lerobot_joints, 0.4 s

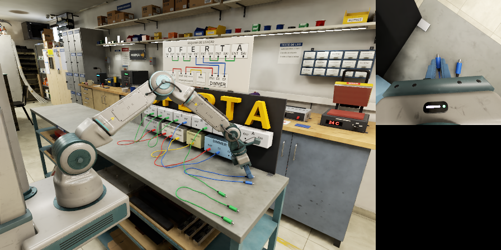R joints 9 53 -31 84 30 26 3, 643 -361 877, 27 -35 -90, -78 -62 0, 12. Torso joints 519. Base. Camera -177 -680 1363, 73 61 -29, 65 -76 2
{"j1.pos": 9.3, "j2.pos": 53.4, "j3.pos": -30.8, "j4.pos": 83.8, "j5.pos": 29.9, "j6.pos": 25.5, "j7.pos": 3.3, "grip.pos": 11, "t1.pos": 519.0, "forward.pos": 0.0, "left.pos": 0.0, "turn_left.pos": 0.0}

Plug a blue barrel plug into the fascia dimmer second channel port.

{"j1.pos": 8.0, "j2.pos": 50.8, "j3.pos": -31.9, "j4.pos": 85.7, "j5.pos": 29.1, "j6.pos": 26.3, "j7.pos": 3.6, "grip.pos": 0, "t1.pos": 519.0, "forward.pos": 0.0, "left.pos": 0.0, "turn_left.pos": 0.0}
